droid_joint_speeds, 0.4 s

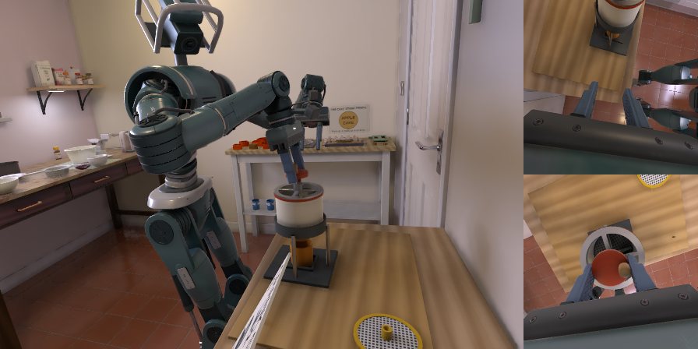R joints 60 63 -54 128 -107 102 73, 393 -265 255, 20 -5 -98, -27 -96 -1, 52. L joints 57 15 -47 102 75 -100 152, 420 -23 275, -7 -47 -88, -99 16 -1, 40. Torso joints 474. Base. Camera 450 -964 454, -19 94 -27, 98 17 -9

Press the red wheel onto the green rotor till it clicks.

[0.09, -0.01, 0.05, 0.03, 0.10, 0.10, 0.03, 0.62, 0.00, 0.01, 0.01, 0.03, 0.00, 0.00, 0.01, 0.64, -0.001, 0.000, 0.000, 0.000]
